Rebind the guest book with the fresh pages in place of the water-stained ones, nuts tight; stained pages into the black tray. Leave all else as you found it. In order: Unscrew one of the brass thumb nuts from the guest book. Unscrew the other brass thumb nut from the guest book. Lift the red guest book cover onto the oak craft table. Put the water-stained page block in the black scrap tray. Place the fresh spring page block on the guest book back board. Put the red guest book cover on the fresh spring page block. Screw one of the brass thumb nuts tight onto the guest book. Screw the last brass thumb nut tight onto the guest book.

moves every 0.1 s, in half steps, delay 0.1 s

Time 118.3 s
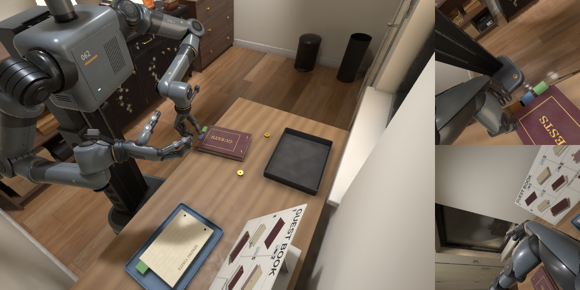C547 R463610375566479572573538443096t517487622i529606623m506607625r482607621e332638377 L468682445552583479577444469036t517480623i526427624m506427624r487460567e468609528

hold
L500500502
hold
hold
hold
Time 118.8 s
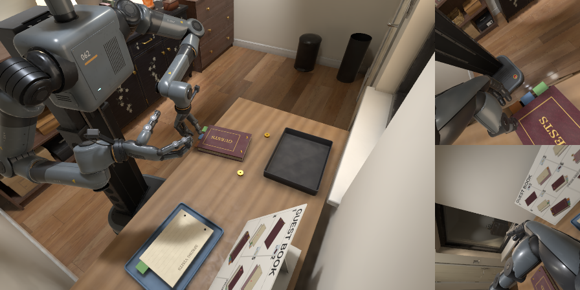C547 R463610375566479572573538443096t517487622i529606623m506607625r482607621e332638377 L468682445552583479577444469036t517480623i526427624m506427624r487460567e468608529

L513514494503498507500
L526528486505498511500
L533534481506500513500
L531532482504500513500
L526520488503500508500
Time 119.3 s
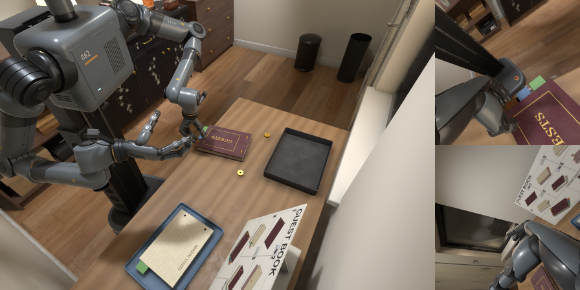C547 R463610375567479572573538443096t517487622i529606623m506607625r482607621e332638377 L474689442544588483582452468036t517480623i526427624m506427624r487460567e470610523

L517506494500500500500
L506494499494500485500
L498486502490500472500
L493484505487498466500
L493486505485498463500
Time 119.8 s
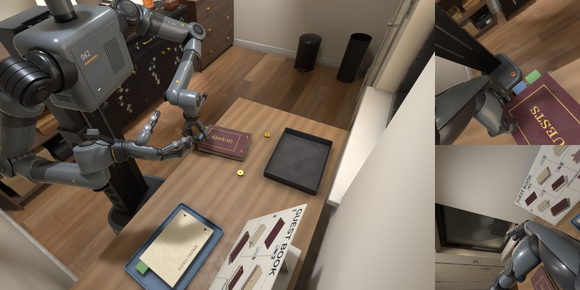C547 R463610375566479572573538443096t517487622i529606623m506607625r482607621e332638377 L476688441555581479576442470038t517480623i526426624m506426625r487460567e469611523

L493488503485500463500
L493490503487500466500i500502500m500502500
L493492503487500466500
L493496503485498463500
L493498503485498463500
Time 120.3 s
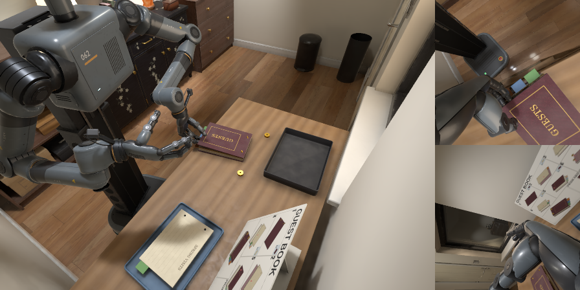C547 R463610375566479572573538443096t517487622i529606623m506607625r482607621e332638377 L474684442577556470552417480037t517480623i526427624m506427625r487460567e464614530

L493500503485500463500i500501501
L495500503487500466500
L494502501487500466500i500499500
L494500501487500464500
L496498501486500468500
